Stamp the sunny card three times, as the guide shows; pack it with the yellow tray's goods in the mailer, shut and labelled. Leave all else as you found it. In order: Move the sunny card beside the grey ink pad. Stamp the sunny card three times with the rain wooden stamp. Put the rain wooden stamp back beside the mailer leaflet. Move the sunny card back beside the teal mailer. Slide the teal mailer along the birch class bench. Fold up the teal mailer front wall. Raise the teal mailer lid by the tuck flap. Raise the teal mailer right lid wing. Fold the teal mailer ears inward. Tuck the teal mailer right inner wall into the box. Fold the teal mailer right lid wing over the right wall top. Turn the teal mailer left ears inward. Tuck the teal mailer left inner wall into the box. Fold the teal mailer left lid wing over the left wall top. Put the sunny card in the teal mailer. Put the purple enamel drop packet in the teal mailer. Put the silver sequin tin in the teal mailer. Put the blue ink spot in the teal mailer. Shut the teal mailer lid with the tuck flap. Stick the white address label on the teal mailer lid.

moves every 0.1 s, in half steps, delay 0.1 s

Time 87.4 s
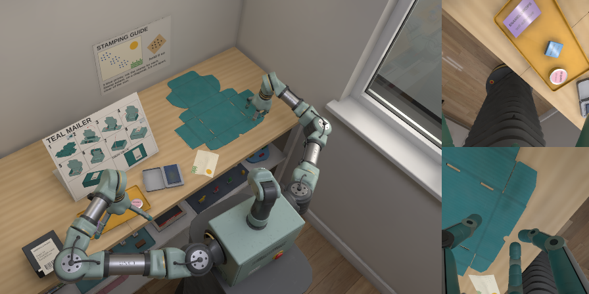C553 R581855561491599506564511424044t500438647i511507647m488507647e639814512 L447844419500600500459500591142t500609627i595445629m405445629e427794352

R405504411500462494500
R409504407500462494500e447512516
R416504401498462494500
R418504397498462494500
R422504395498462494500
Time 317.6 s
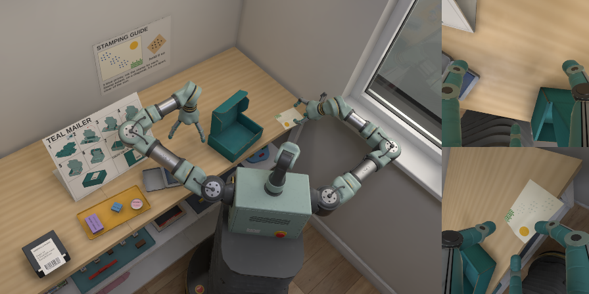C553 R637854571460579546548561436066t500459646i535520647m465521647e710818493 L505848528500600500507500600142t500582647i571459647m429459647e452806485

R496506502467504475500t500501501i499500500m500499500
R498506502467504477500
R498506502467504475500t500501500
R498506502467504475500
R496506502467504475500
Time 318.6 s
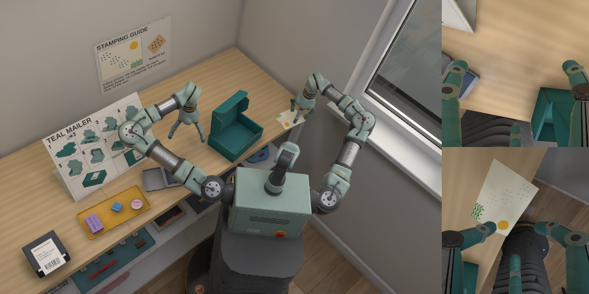C553 R637859572496600501556503417065t500460646i535520647m465520647e682801512 L505848528500600500507500600142t500582647i571459647m429459647e452806485

R498508502471504475500
R498504500479502483500
hold
hold
hold
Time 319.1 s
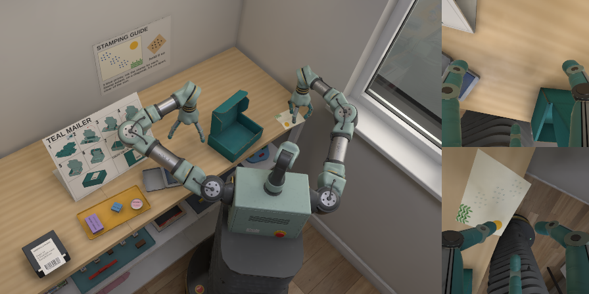C553 R636860572509598485553483417065t500460646i535520647m465520647e665799519 L504848528501600500507500600142t500582647i571459647m429459647e452806485

hold
hold
hold
R502532498
R502564498
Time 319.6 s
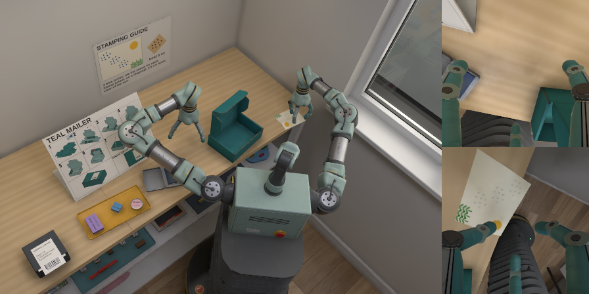C553 R636860572509598485553483417065t500460646i535520647m465520647e665799519 L504848528501600500507500600142t500582647i571459647m429459647e452806485

R504576498
R502556498
R502532498
R502516496
R502508496
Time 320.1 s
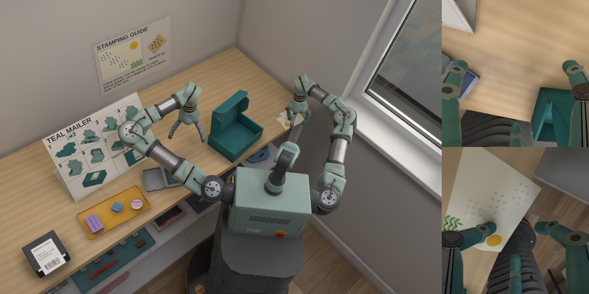C553 R636873573509598485553483417065t500460646i535520647m465520647e667806520 L505848528501600500507500600142t500582647i571459647m429459647e452806485

R502506494
R503504486
R505500474
R507500464
R505500462
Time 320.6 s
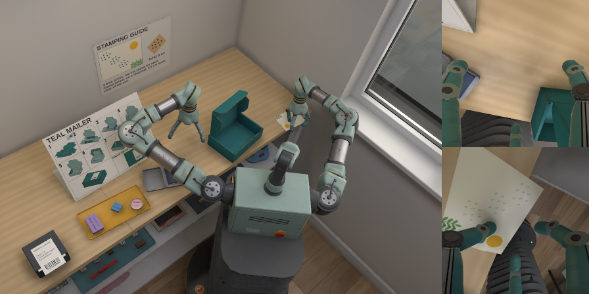C553 R637874570509599486553483417064t500460646i535520647m465520647e669806520 L504848528501600500507500600142t500582647i571459647m429459647e452806485

R505500472
R503498484t500500501
R502494494
R502490496502500500500
R506494492512500508500
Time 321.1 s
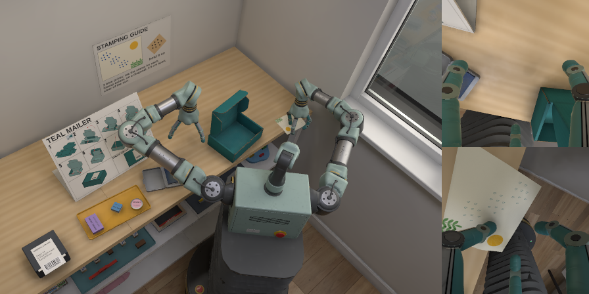C553 R637874566509599486553483417064t500460647i535520647m465520647e674806518 L505848528501600500507500600142t500582647i571459647m429459647e452806485

R511500484525500515500
R513508482535500521500
R511510482537500525500
R508512488539500525500
R506514490537500525500
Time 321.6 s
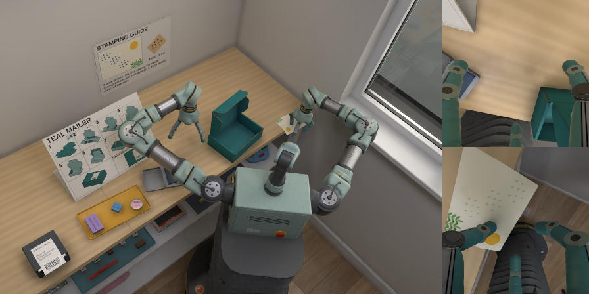C553 R639875564497600506554507416064t500460647i535520647m465520647e688808511 L505848528501600500507500600142t500582647i571459647m429459647e452806485

R506514490537500525500
R506514490537500525500
R506514492539500525500
R504514494539500525500
R504514494539500525500
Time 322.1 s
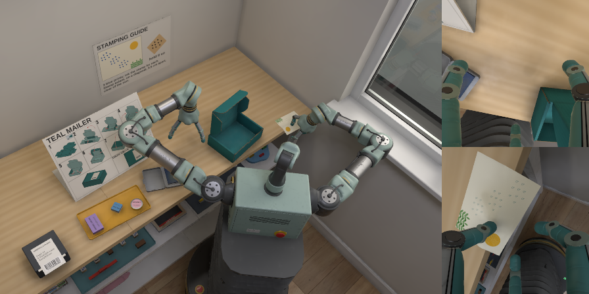C553 R639878563479592533550539423064t500460647i535521647m465520647e704818499 L505848528501600500507500600142t500582647i571459647m429459647e452806485

R502514496539500525500
R502514496537500525500
R502516496537500525500
R500514498539500525500
R498514500539500525500
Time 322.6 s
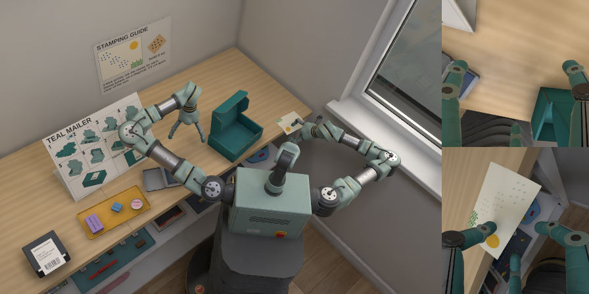C553 R639881564464574557540568438064t500460647i534521647m465520647e715831487 L505848528501600500507500600142t500582647i571459647m429459647e452806485

R496512504539500525500
R496510504537500523500
R498508502527500515500
hold
hold
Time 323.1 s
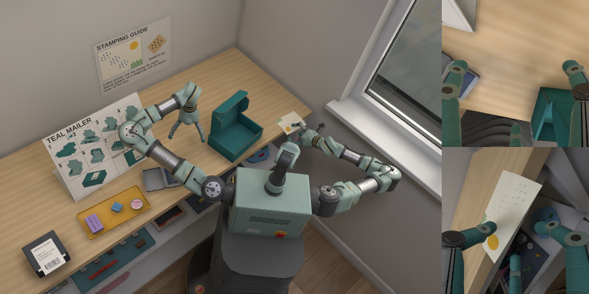C553 R638883565454551573527586457064t500460647i534521647m465520647e719844477 L505848528500600500507500600142t500582647i571459647m429459647e452806485

hold
R496492500t500505500i496497500m504498500
R496486504t500506500m505497500
R494484504t500506500i496497500e496486512
R498486504t500506500i495497500m505497500
R498490502t500506500i495497500m505497500
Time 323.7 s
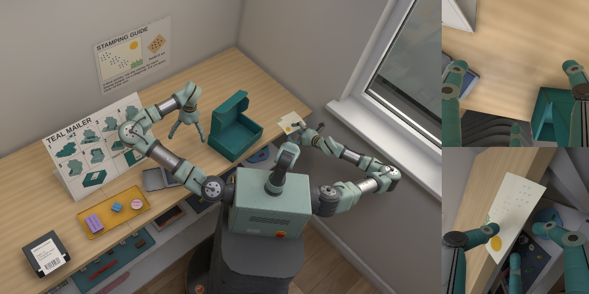C553 R637882566453550573527587458054t500466647i531518647m469518647e719843478 L505848528500600500507500600142t500582647i571459647m429459647e452806485

R498490502t500506500i495497500m505497500
R498492500t500506500i495497500m505497500
R498490500t500506500i495497500m505497500
R498490500t500506500i495497500m505497500
R498490502t500506500i495497500m505497500
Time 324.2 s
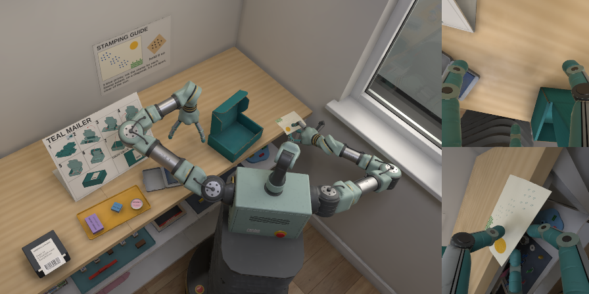C553 R637880566454550573527587458038t500475647i524514647m476514647e719843479 L505848528500600500507500600142t500582647i571459647m429459647e452806485

R498490502t500506500i495497500m505497500
R498490502t500506500i495497500m505497500
R498490500t500506500i495497500m505497500
R498490500t500506500i495497500m505497500
R498492502t500506500i495497500m505497500
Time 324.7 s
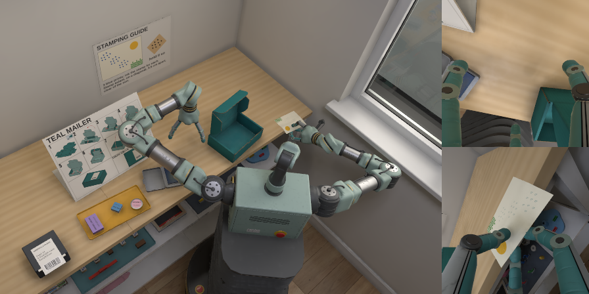C553 R637879567454550573527587458022t500484647i517510647m483510647e718842479 L505848528500600500507500600142t500582647i571459647m429459647e452806485

R496490502t500506500i495497500m505497500
Rt500506499i495497499m505497499
R498490500t500506499i495497499m506497499
R498490500t500506499i495497499
R498490502t500506500m505497500
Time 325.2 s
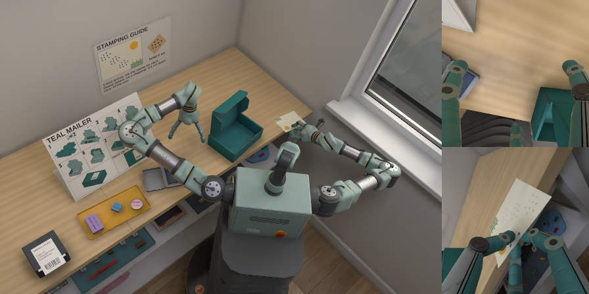C553 R636878568454550573527587458007t500492647i511507647m489506647e718841480 L505848528500600500507500600142t500582647i571459647m429459647e452806485

Rt500507499i495497499m505497499
Rt500504498i494496499m506496499
R500496498t500502498m507495498
Rt500506497i496497497m505496497
Rt500511496i493495495m509495495
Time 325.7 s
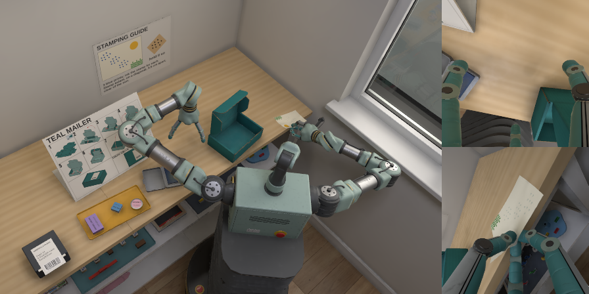C553 R636877568454550573527587458003t500493648i508506648m491505649e718841481 L505848528500600500507500600142t500582647i571459647m429459647e452806485

Rt500514493i489493492m513493491
Rt500514493i488492492m514491491
Ri488491492
hold
R500496498
R500486498
R500472498
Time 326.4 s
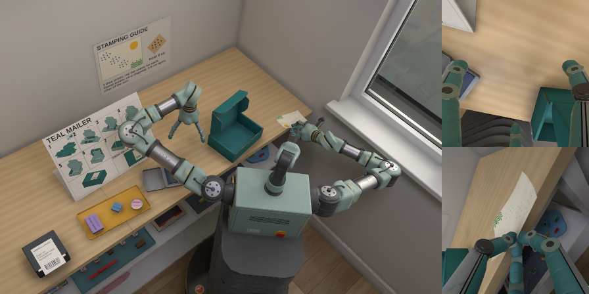C553 R636876568454550573527587458001t500495648i507506647m492507648e718841481 L505848528500600500507500600142t500582647i571459647m429459647e452806485

R500454498
R500438498
R496420502
R494410506e498450512
R490408508e493448518
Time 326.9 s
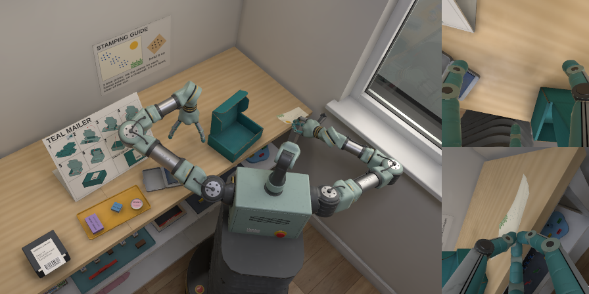C553 R636865569454550573527587458000t500496648i507506647m492507648e718834482 L505848528500600500507500600142t500582647i571459647m429459647e452806485

R490414508e491450516 Le502496504
R492440504
hold
hold
hold
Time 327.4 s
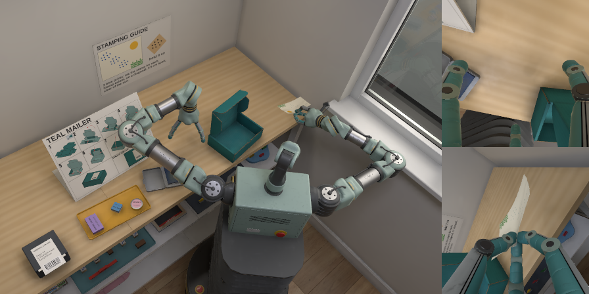C553 R634851570454550573527587458000t500496648i507506647m492507648e717827484 L505848528500600500507500600142t500582647i571459647m429459647e452806485

R480464487496496498500
R455432474492494494500
R431406460490490490500
R420412455490490488500
R412426449490488488500e450424550
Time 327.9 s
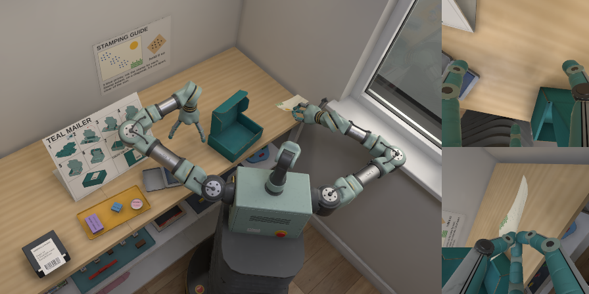C553 R628843567453554570531584456000t500496648i507506647m492507648e714821487 L505848528500600500507500600142t500582647i571459647m429459647e452806485

R406440445488488488500e444424550
R400458442488488490500e436430552
R396472442488488490500
R394486440490488490500
R394494440490488490500
